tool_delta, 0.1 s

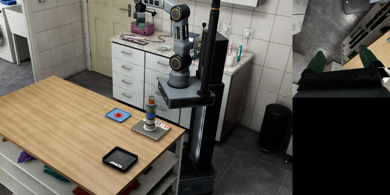R -27 607 2113, 0 100 0, 20 0 -98, 94. Base. Camera 1001, 1 49 87, 100 -3 0

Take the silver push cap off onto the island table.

R501500500500500500500 B516501568
